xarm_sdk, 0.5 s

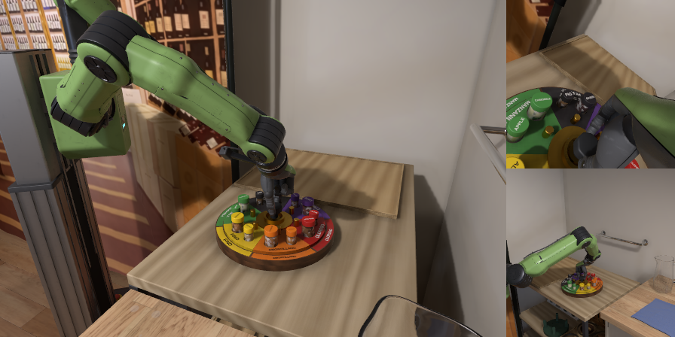R 508 -370 75, 0 0 -100, 55 83 0, 17, tips 12 25 124, 17 68 125, 6 45 70, -10 42 62. Base. Camera 340 -1008 444, 17 91 -38, 98 -19 -2
arm.set_servo_cartesian([508.0, -369.8, 74.6, 179.8, 0.1, 146.4])
arm.set_gripper_position(148)
arm.move_thumb(12.4, 24.7, 124.5)
arm.move_index(17.3, 68.4, 125.5)
arm.move_middle(6.3, 44.6, 69.7)
arm.move_ring(-10.0, 41.9, 62.0)
base.move(0.0, 0.0, 0.0)

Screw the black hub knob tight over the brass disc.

arm.set_servo_cartesian([507.8, -369.9, 74.8, 179.8, 0.1, 146.3])
arm.set_gripper_position(219)
arm.move_thumb(13.0, 19.3, 124.5)
arm.move_index(16.3, 73.7, 125.7)
arm.move_middle(6.3, 44.6, 68.9)
arm.move_ring(-9.9, 41.9, 62.1)
